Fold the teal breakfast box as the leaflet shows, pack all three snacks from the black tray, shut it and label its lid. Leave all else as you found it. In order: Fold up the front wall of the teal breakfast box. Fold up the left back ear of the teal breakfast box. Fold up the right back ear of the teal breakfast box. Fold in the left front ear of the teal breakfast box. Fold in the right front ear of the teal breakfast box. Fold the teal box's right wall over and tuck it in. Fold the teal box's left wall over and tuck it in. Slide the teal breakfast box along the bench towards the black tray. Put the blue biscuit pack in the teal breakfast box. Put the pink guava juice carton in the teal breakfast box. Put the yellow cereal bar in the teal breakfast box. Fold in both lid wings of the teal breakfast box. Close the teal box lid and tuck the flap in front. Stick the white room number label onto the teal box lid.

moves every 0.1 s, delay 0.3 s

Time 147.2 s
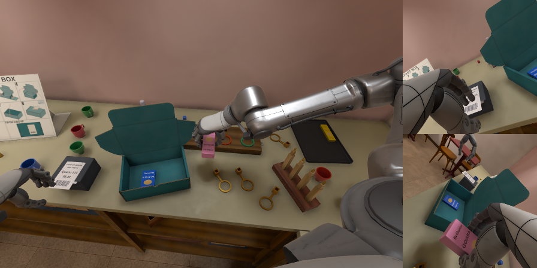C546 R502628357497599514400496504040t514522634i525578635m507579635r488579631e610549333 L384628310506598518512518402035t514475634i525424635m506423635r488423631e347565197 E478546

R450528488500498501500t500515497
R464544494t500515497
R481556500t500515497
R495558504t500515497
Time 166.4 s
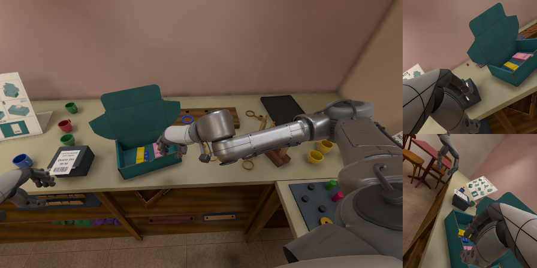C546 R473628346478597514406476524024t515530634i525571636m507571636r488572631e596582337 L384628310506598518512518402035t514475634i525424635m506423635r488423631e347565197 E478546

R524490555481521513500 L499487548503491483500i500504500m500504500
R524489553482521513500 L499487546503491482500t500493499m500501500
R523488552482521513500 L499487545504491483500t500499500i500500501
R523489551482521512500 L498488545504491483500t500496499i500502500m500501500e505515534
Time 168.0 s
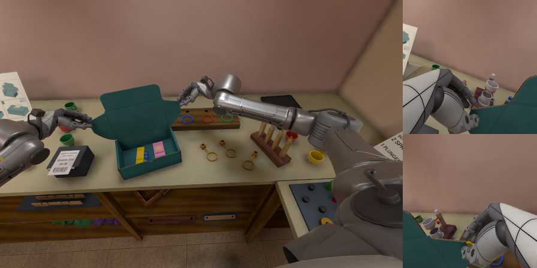C546 R477620409424564488484501599012t517538633i524565635m507567634r488566631e590591335 L392619376563564543556500417018t516466634i525433635m506430635r488433631e360592245 E478546

R500500494500512500500t501506500i500494500m500495500r500494500 L504500495500488500500t501495500m500505500r500506500
R502501488500519500500t501505500i500494500m500495500r500499500 L507501490500482500500i500505500m500505500r500506500
R501502482500525500500t500502500r500498499 L510502486500475500500t500501500i500505500m500505500r500501499
R498502476500536500500t501511496i499494497m500497498r500496498e461552474 L516502484500464500500t500501500i500505500m500505500e546550507
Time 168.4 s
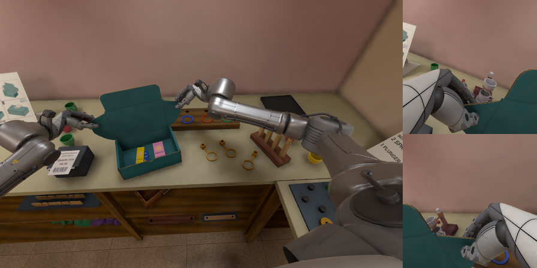C546 R473621408424564491488500599008t516538635i525561636m507562636r488561632e587596334 L396621377562565545559500419011t516464634i525437635m506435635r489438632e363597246 E478546

R495502472500545500500t502521491i497490495m499494496e441550475 L521501483500455500500i500504500m500505500e560549522
R491500472500543500500t503528487i497488493m499491494r501494498e432539480 L525500486501458500500t501490498i499503499m500501499r500503499e562537531
R487499475500534500500t503527488m499490495e437524487 L527500490501467500500t502479493i498508496m500503497r500505498e554522532
R484499479500519501500t503526489i498487494m499489495e456511493 L526499495500481500500t503471488i497512493m500506495r500507497
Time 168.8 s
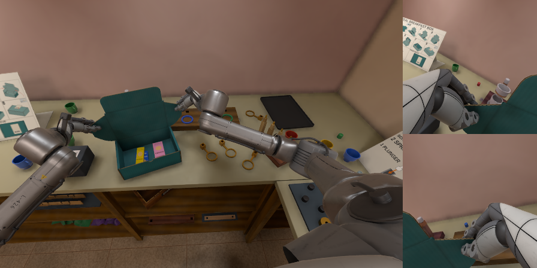C546 R474622403426565520526500597001t517540635i525555635m507560636r488561632e579614325 L398622373540565564585500447005t516464635i525443636m506441636r488438632e375615246 E478546

R483499482t502525489i497486494 L524499499500493500500t502475489i497513493m500509495r501508497
R483499486500501500500t502524489i497484493r500498499 L522499502t502477490i497516492m500510495r501505498
R483499489t502525489m500494497 L520499504t501478491m499509496r500502499
R483499493t502525489i497483493m500496498r500499500 L517499506t501478491m499507497r500501500
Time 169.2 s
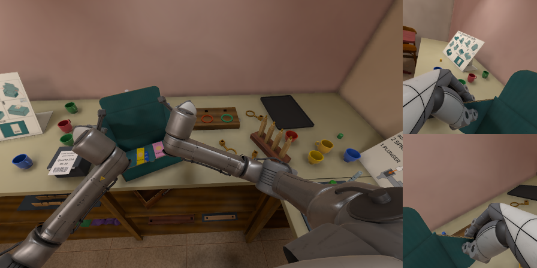C546 R471622394444564552568500573000t517543634i525556635m507559635r489558631e555626319 L407622369506564577600500492000t517457633i524444635m506441635r488439631e397626256 E478546

R485501491501498501500t502526488m500498499r500500501 L516500504t501477490i494515493m499505498
R493510477506497502500t503527488i491481492m500495498e508509489 L520510489505502502500t503475489i493515494e503509488
R502521464510496503500t503527488i493478491r500499500 L522521473510503505500t503475489e500518468
R507528464510495504500t503526488r500498499 L518529470510503505500t503476489i495518493r500501500e499520461
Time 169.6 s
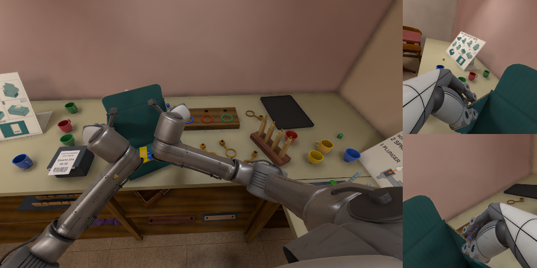C546 R466622391446564554571501570000t517542634i530561637m506555634r489555630e549627318 L413622370503564577600500496000t517458634i529442635m506445633r489443630e402627259 E478546

R508529474509496504500t503525488m499492495 L511532476508503503500t502477489e498516464
R506528483507496503500t503525488 L506533483506503503500t502478490m500508496e497511471
R504532487504496501500t502524489m499492496 L504536488504502502500t502479490r500501500e498509475
R502530491502497500500t502521490 L502531492503502501500t502479490e499507482
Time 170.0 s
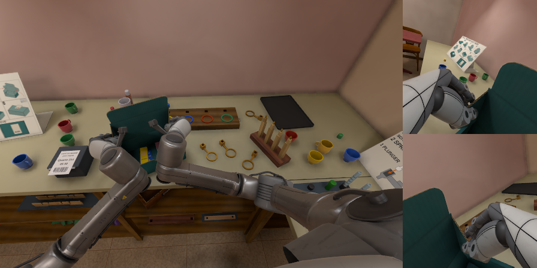C546 R468629381444555562572495570002t517543634i526566638m507558635r489554630e555633310 L418628362500554584600506496000t518456633i526439636m506442635r489444630e402633249 E478546

R502518496503498501500t501515493 L501524493501502501500t502479490e498504486
R502507497t500512494i495483493m500498499 L501516495t502479490r500501500
Rt500513494m500498499 L501511496499501500500t502479490
Rt501514493 Lt502479490
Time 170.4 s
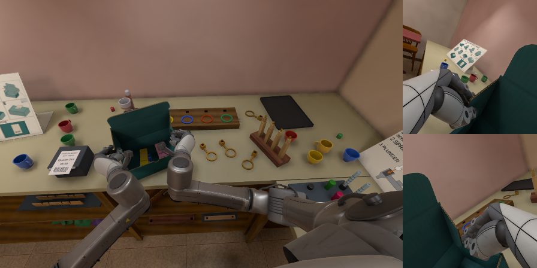C546 R470639376441547565570491570000t519553630i527559636m506553633r489553630e563637303 L419636357499545589599510496000t518454632i528437637m507440636r489445630e402637240 E478546

Rt501515493i496481492m500497499 Lt502479490r500501500
Rt501515493 Lt502479490
Rt502512494i498483493m500498499 Lt502479490
Rt501504498i501487496m501501501r500501501 Lt502479490r500501500
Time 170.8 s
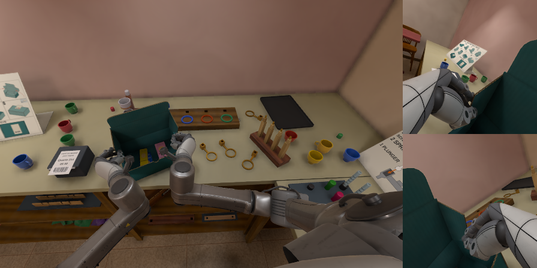C546 R471641375440545565570490571000t519553630i525560636m506553632r489553630e564637302 L419638356499544590599511496000t518454632i528436637m507440636r489446630e402638238 E478546

R498500500t499495501i502492498m501503502r500503501 Lt502479490
Rt498491502i500496499m501504502r500503501 Lt502479490
Rm500503501 Lt502479490r500501500
Lt502479490
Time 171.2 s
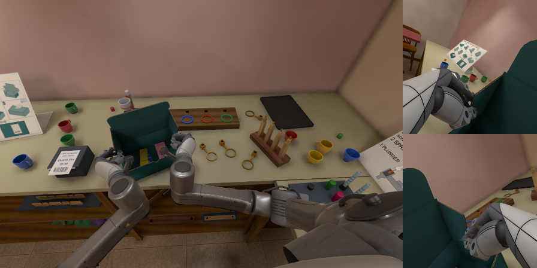C546 R471641375439545565570490571000t519552630i525559637m506552633r489554630e564637302 L419638356499544590599511496000t518454632i528436637m507440636r489447630e402638238 E478546

Lt502479490
R501498498m500501500r500501500 L501508498t502479490r500501500
R504495494t499495501i500505501m500506501r500506501 L501505498t502479490
R506492490t498489501i501512501m500512501r500510501 L501503498499501500500t502479490
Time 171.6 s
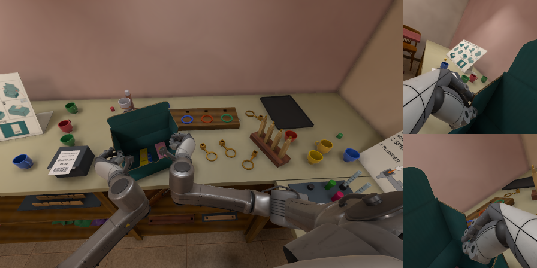C546 R470641375440545565570490571000t518544632i525557636m506556635r489556631e564637302 L419638356499544590599511496000t518454632i528436637m507440636r489448630e402638238 E478546

R507491489t498487501i500515500m500513500r500510500 L501501499t502479490r500501500
R508491491m500509500r500509500 L501499499500500500500t502479490m499509496
R510490494r500506500 Lt502478490
R510489498 Lt502478490r500501500
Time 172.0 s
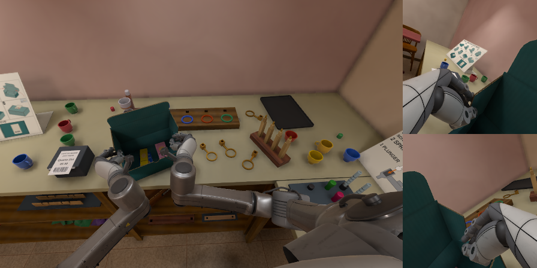C546 R472639373440546565570490571005t517539633i525561636m506562635r489562631e565638301 L419638356499544590599511496000t518454632i528437637m507440636r489449630e402638238 E478546

R510490502 Lt502478490i495519492
R511491504t500500501i500499499e509495506 Lt502478490
R511491505 Lt502478490r500501499
R508492505 Lt502478490
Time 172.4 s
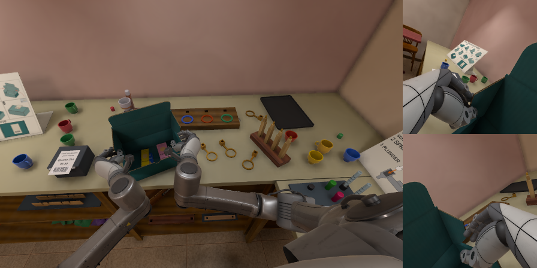C546 R476635371439546565569490571024t515530634i525572636m506570635r489571631e569638299 L419638356498544590599510497000t518454632i527438637m506441635r489449630e402638238 E478546

R504495502t500501500 Lt502478490
R501498500 Lt502478490
Lt502478490
Lt502478490
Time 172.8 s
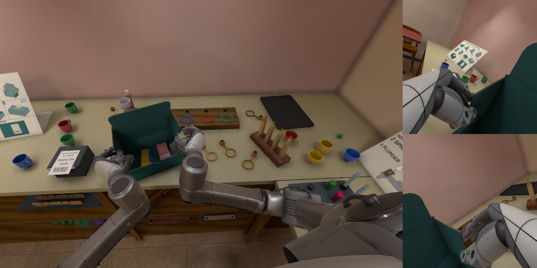C546 R480632373440546565569490571024t515530634i525571635m506570635r489571631e572636301 L419637356498544590599510497000t518454632i528438637m506441635r489451629e402638238 E478546

R500498502t500502500i500499500m500498500r500498500 Lt501487495i496512496m500505498
R498494509t500506499i499499500m500499500 L502501500t500498499i499502499m500501499
R496491514t500501500i500501500r500499500 Lt500501500i500499500m500499500
R492492515t500503500i500498500m500497500r500497500 L502501500r500499500
R491496513t500503500i500497500m500495500r500495500e490495512 L502500500t500501500i500500499m500499500r500498500
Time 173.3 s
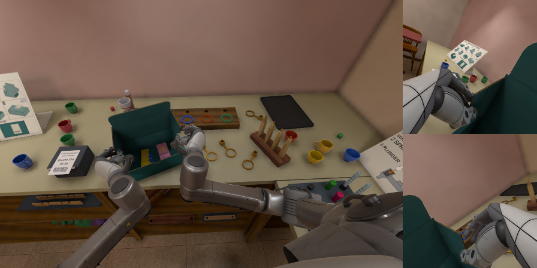C546 R480631374440546565570490571023t515531634i525570635m506570635r489571631e572636302 L419637356498544590599510497000t518454632i527438637m506441635r489451629e402638238 E478546

R492497510r500495500e492495511 Lt500501500r500498500
R495497506t501504500i500496500m500501500r500494500 L502499500t500503500i500498500m500497500r500496500
R497499503t501503500i500497500r500494500 Li500499500
Rt500503500i500496500r500494500 L502496499t500501500m500498500
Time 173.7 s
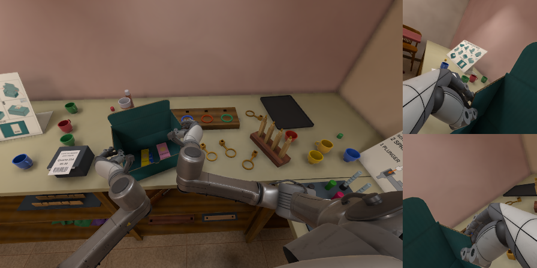C546 R477628380439546565569490571017t516535634i525569635m506567635r489567632e569634306 L420638356498544590599510497003t518456633i528435637m507439636r489450629e403638238 E478546

R499499499t501503500i500502500r500494500 L500489498i499501499
R499499499t501503500i500502500r500495500 L500483499t500499500i499502499e496496505
R499500498t501503500 L501482499e496495507
R499500498t500503500 L502484499t499503502i497506499m500504500r500498502
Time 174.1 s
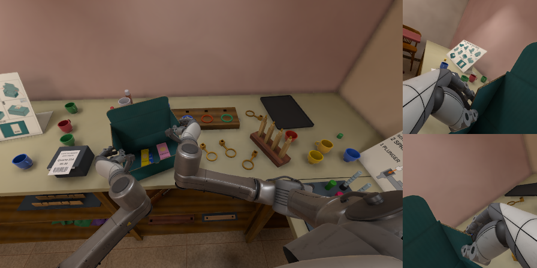C546 R475628382440546565570490571012t517539634i525566635m506568635r489561632e567633307 L420637356499544590599510496008t517458633i528432637m507436636r489446629e403638238 E478546

Rt500503501 L502487499t500501502i497505499m500506500r500499502
R499499498t500503501 L502491499t500499502
Rt500502499i499497499m500499499r500507500 L502495499t501496500m500501499
R499499498t501513494i499491497m500495498 L502497500t501495500m500499499
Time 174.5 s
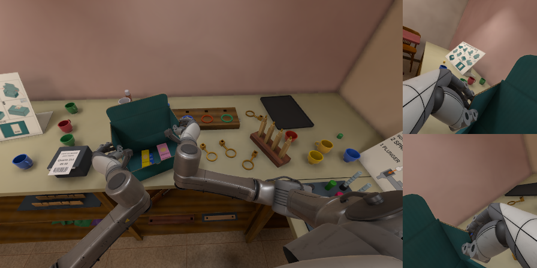C546 R475628382440546565570490571010t517542634i525569636m506568635r489555632e567633307 L420631356499544590599510496007t517458633i527433637m507436636r489446629e402637240 E478546

R499499498t502522488i498485495m500492497 Lt501494497i500506498m500504498
R498500498500498500500t503524487i498484494m500492497 L502499501500499500500t501485494i499511496m500507498
R495500497500495500500t502521489i498484494r500501500 L503500502499496500500t502477489i498516493m499510496
R493501496501494499500t501519490i498483494 L504501503498495500500t503473487i497517493m499509496
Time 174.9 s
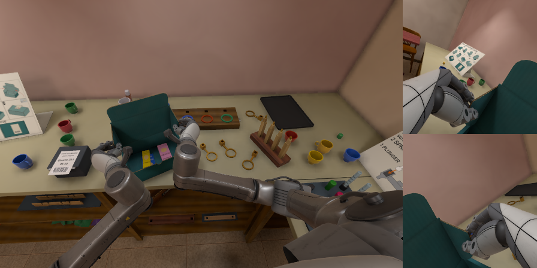C546 R474628382440546565570490571003t518548633i525567635m506567634r489560632e566634307 L421628356499544590599510496003t517457635i525436636m507439636r489445631e402636241 E478546

R491503495t501520490 L502503503t503473487i497517493m499509496
R491506492500499500500t501520490 L500506501500501500500t503474487
R493512489499501500500t501521490e494505495 L498512497500503500500t503474487
R495518488t502521489i498483494e497506493 L497518493t503474487
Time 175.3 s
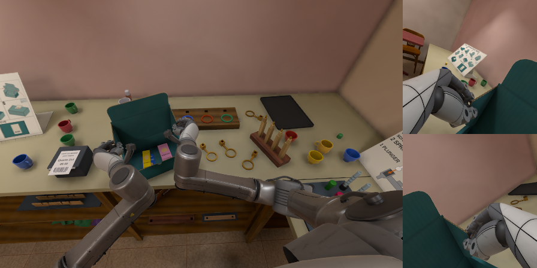C546 R473628381437545563566489574000t519551632i525567635m507564634r489562632e567633308 L421628357494545589599510501000t518454633i525438635m506441635r489445631e405637244 E478546

R496520489500500500500t502522489i498482494m500496499e499506491 L497520493500503499500t502474487m500510495
R498520491500500500500t502522489e499505491 L497520495t502474487
R498518493499501499500t502522489e499504493 L496519496499502500500t502474487
R497518495t502521488i498482494m499495497 L495519497497502500500t503474487
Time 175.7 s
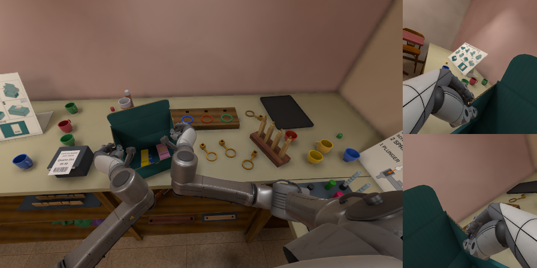C546 R471632378438545564567489573000t519550632i524567635m507563634r489562632e565635306 L421632356495545589599511500000t518454633i525438635m506441636r489445631e404638241 E478546

R497510498t502521488i498483494m499494497 L495513498t503473487
R498503499t502521488 Lt503473486
Rt502522488m500496498 Lt503472486m498509495
Rt502522489 Lt503473486
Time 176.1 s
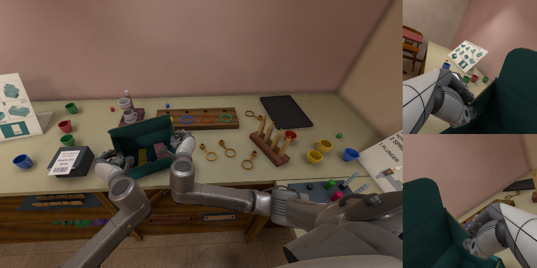C546 R470639375439545565569489572000t519551632i524568635m507564634r489563632e564637302 L419639354498544590599511497000t518455633i525439635m508441636r489445631e402638237 E478546

Rt503529483i498480492m500493497 L500502499t502483493i498510496m499506497
Rt503530482i498479492 L500501499t500497499i500502499m501500500
Rt504531481i498478492m500492497 L499500499t500501500i500499500m502499501r500499500
R499501499t503531481 L499499499m501498501
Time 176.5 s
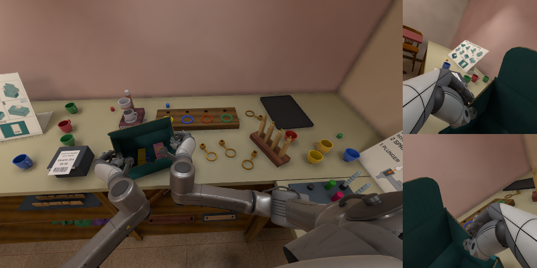C546 R470640375439545565569489572000t519550632i524567635m506564634r489563632e564637302 L419639354498545589599511497000t518455633i525439635m506441635r489445631e402638236 E478546

Rt503531481 L500498499t500500499i500499500r500498500
R499502499t503531481 L501498498t500500499i500499500m500498500r500498500e497498501
Rt503531481 L503497495t499503500i500496500m500496500r500495500e497499499
Rt503531481 L505496490t498510500i500492500m500492499r500490500e499501495
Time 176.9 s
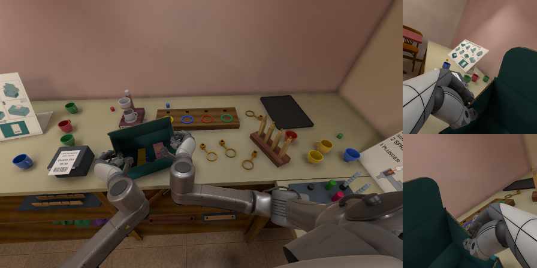C546 R470640375439545565569489572000t519551632i525567635m507564634r489563632e565637302 L419639354498546589599510497002t517457634i525437635m508440636r489444631e402638236 E478546

Rt503531481 L506496481t498511501i500489500m500491500r500490500e500503489
Rt503530481 L506494469m499493500r500490500e498505478
Rt503531481 L502490463498502504500i500498500m499497500e490501475
Rt503531481 L496481468493508514500i500503500e473490482
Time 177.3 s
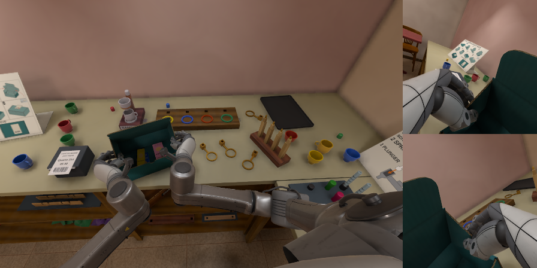C546 R470640375439545565569489572000t519551632i525567635m507564634r489563632e565637301 L420638352499546589599510496008t517459633i525433635m507437636r489441631e401638235 E478546

Rt503530481 L492473477487514521500t500501500i500505500e460479493
Rt503530481 L490467486485516524500e456472504
Rt503530481 L490465495485516525500e457467513
Rt503530481 L492465506485516525500e461463523
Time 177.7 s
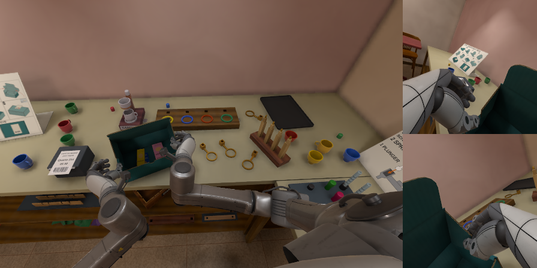C546 R470640375439545565569489572000t519551631i525567635m507564634r489563632e564637302 L421635339499548588599515493025t515469634i525425635m507429636r489430631e396638226 E478546

Rt503530481 L493465514485516525500e464459529
Rt503530481 L493466517485516525500e467455531
Rt503530481 L494466517485516525500e470452530
Rt503530481 L494466517485516525500e473449528
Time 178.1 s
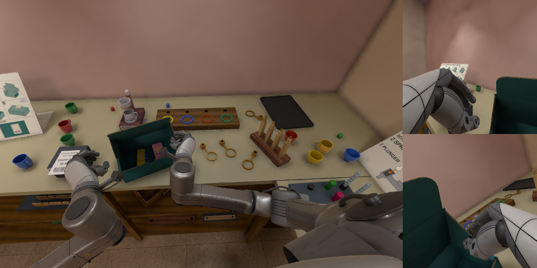C546 R470640375439545565569489572000t519551631i525567635m507564634r489563632e565637302 L417620335496568573580546461024t515469634i525429635m506429635r489429631e378624231 E478546

Rt503530481i497478491 L495471514488513521500e480455523
Rt503530481 L498484507494507511500
Rt503530481 L500495501
Rt503530481
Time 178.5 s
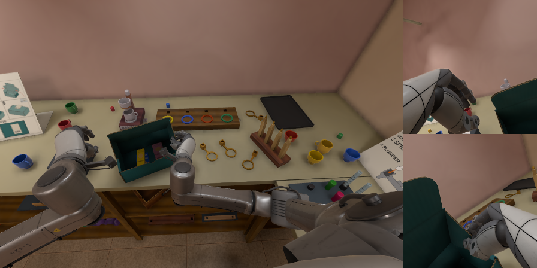C546 R470640375439545565569489572000t519551631i525567635m507564634r489563632e565637301 L413606343484579559546559433024t515469634i525429635m506429635r489429631e365603244 E478546

Rt503530481
Rt503530481
Rt503530481
Rt503530481 L501499500
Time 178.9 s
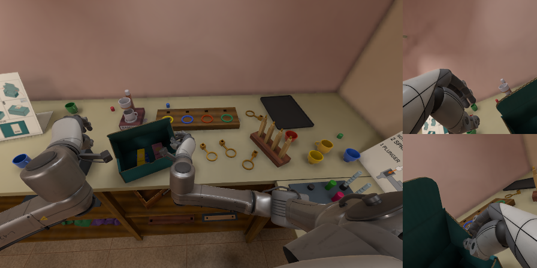C546 R470640375439545565569489572000t519551631i524567635m507564634r489563632e565637301 L412602344480581555536559428024t515469634i525429635m506429635r489429631e362597247 E478546

Rt503530481 L502499500
Rt503530481
Rt503530481
Rt503530481
Rt503530481 L502500499i500501500m500501500
Rt503530481 L516506501501498501500t500499500r500502500
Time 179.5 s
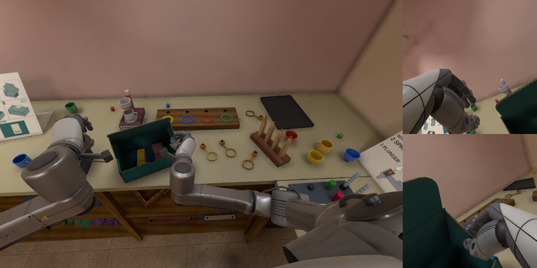C546 R470640375439545565569489572000t519551631i524567635m507564634r489563632e565637301 L413602344480581555536559428024t515469634i525429635m506429635r489429631e363597247 E478546

Rt502526485i498482493m499493497 L535513505503497502500t501489498i499506499m500504499r500506500e528523527
R501500500t501512495i499492498m500497499 L545513513t500499500i500502500m500502500r500501500e536522536
R501499500t500499500i500500501m501500500 L544509521501499501500t500497500i500504500m500505500r500503500e536515538
Ri500501500m500501500r500501500 L536505521t500500501i501503500m500504500r500504500e531508533
R500498499m500501500r500502500 L528503516i500504500m500505500r500504500e524504524
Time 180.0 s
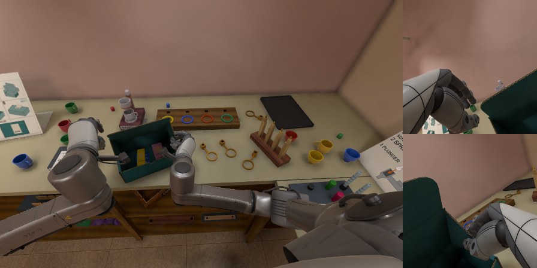C546 R470640375439545565569489572000t519551631i524567635m506564634r489563632e565637302 L422606346477579557537561430016t516464633i524432635m506432635r489433631e369602253 E478546

R500497499t500500499i500501499m500502500r500502500 L520501510t500497500i500504500m500505500r500505500e517503516
R500497499t500499500i500502500m500503500r500503500 L513500506t501496500i500504500m500505500r500504500e511502510
R501497498t499496500i500504500m500505500r500504500 L508500503i500504500m500500499r500505500e506501506
R502497496i500504500m500503500 L505500501t501497500i500504500m500499499r499500500e503500503
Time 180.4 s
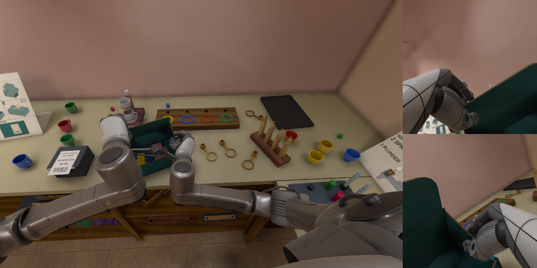C546 R470640374439546565568489572002t518549632i524569635m507565634r489564632e565637301 L436609354476578557537562431011t516464634i525436635m506436635r489436631e382607266 E478546

R505497492t499495500i500502500m500501500r500503500 L503500500t501497500i500504500m500498500r500499500
R509496486t498490501r500502500 L502500500t501497501i500499500
R518495479t498490502i501499500m500499501e518502489 L503503497502500500500t500497501i500499500
R528493475t498492502i501498500e528501486 L505508492504500501500t501496500
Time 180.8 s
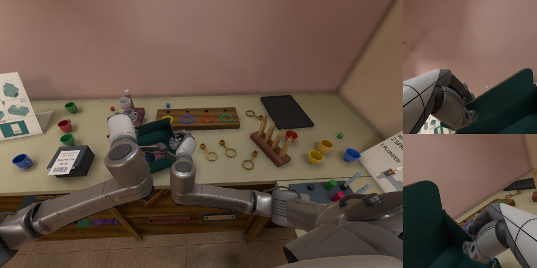C546 R471639374439546565568489572010t518545632i524573635m507570634r489568632e565637301 L440609356476579557537562431005t517460634i525440636m506438635r489438632e386608270 E478546

R533493486t499495501i501498500e531497490 L507514486507499503500t501490496i499508498m500503499r500502499
R532493504i500497500e530492499 L509520481510499505500t502477489i497516494m500507497r500504499
R529494521i500497500e526488507 L511527479511499506500t504466480i496523489m499511494r500506498
R525496530e522486511 L511532478511500506500t505464479i495524488m499511495
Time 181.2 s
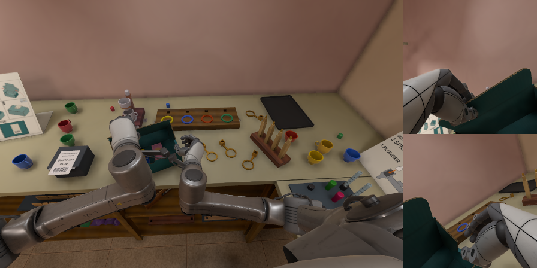C546 R480637365439546564568490572019t516535634i525572635m507569635r489569632e573638296 L441611355475576560537565433002t517456635i525438636m507437635r489437632e386609269 E478546

R516497523e513490509 L507524484507500504500t504465479r500506498
Re504496504 L503511493503500501500t504465480
Lt504465480
Lt504464479
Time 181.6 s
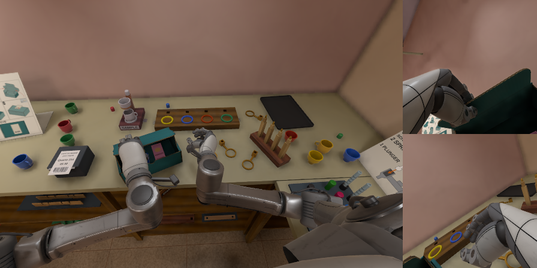C546 R490635373439546564568490572019t516533634i525569635m507569635r489569632e584634298 L444620347469564570532577444000t518453633i523441635m506439634r489439631e388616263 E478546

R500499499 Lt504464479m500509496
Lt504464479
R496499506500497498500 L501506497502499501500t502477489i497514494m500505497r500503499
R485498523499489494500e501484526 L504520491508498504500t500496498i499502499m500501499r500501500
R476497537497482490500e502472542 L506534486513498506500t500501500i500499500m499500500r500499500
